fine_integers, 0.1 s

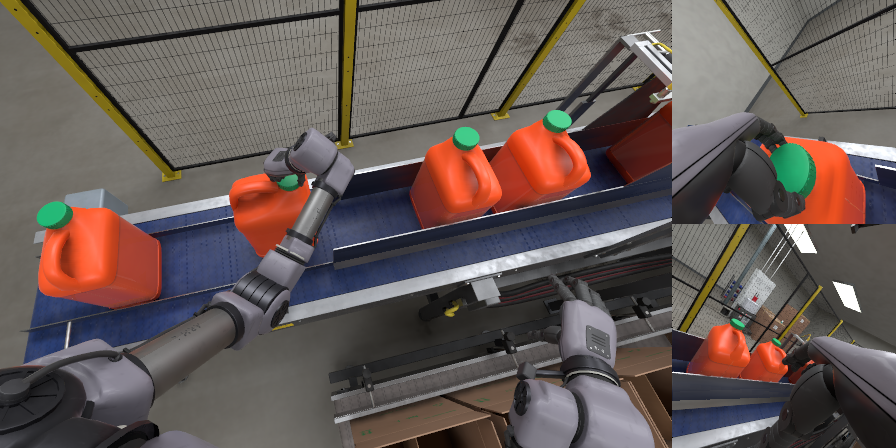R 461 -302 922, 43 0 -90, 90 0 43, 96, tips 15 -12 123, 26 105 124, 5 106 125, -16 106 122, -40 102 103. L 558 335 820, 0 0 -100, -9 -100 0, 62, tips 15 -10 124, 24 -88 125, 5 -87 125, -12 -43 56, -28 -40 51. Base. Head 26 66. Camera 214 26 1497, 37 18 -91, 43 -90 0
46085,-30156,92229,19763,19776,4458,9600,1507,-1210,12305,2592,10548,12442,500,10637,12530,-1611,10624,12172,-3973,10206,10316,55837,33487,81969,-31364,1433,25,6221,1508,-1043,12432,2424,-8802,12536,500,-8726,12497,-1177,-4278,5581,-2769,-3989,5065,0,0,0,4499,11511

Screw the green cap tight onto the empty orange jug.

46029,-30172,92187,19762,19772,4451,9600,1499,-1201,12307,2592,10539,12445,500,10631,12533,-1610,10615,12175,-3972,10200,10320,55615,33491,81469,-30378,7921,18,4775,1968,-5347,11232,2229,-6450,12251,500,-6375,11998,-1170,-4303,5588,-2751,-4010,5042,-2,26,1,4508,11508
